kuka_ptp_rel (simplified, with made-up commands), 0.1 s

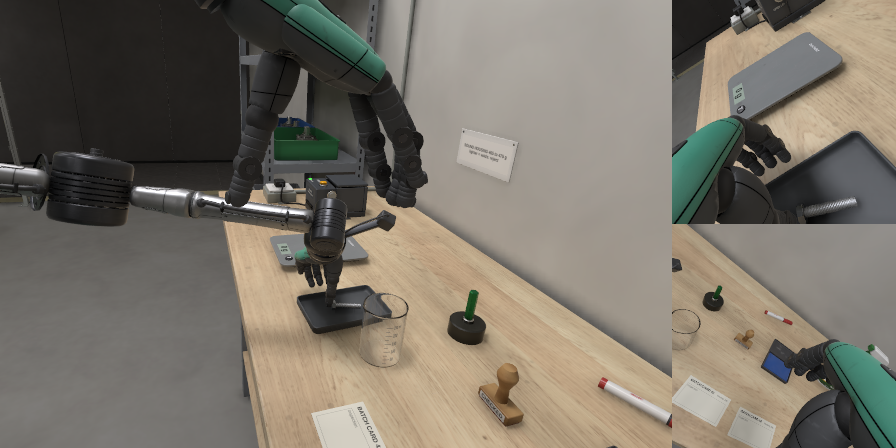R joints 105 19 -71 90 -114 99 -115, 511 7 349, 0 0 -100, 100 0 0, 96, tips 15 -12 123, 21 106 124, 4 106 125, -13 107 122, -28 104 102. L joints 73 26 -72 47 30 -90 114, 654 359 35, 18 5 -98, -1 -100 -5, 47, tips 2 -18 125, 21 -79 125, 3 -82 122, -14 -81 120, -29 -106 101. Torso joints 323. Camera 426 -265 432, 32 87 -37, 94 -32 6

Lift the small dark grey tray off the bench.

L: PTP_REL {A1 -0.09, A2 0.16, A3 0.04, A4 0.33, A5 -0.06, A6 0.02, A7 0.20}
L: GRIP(40.4)
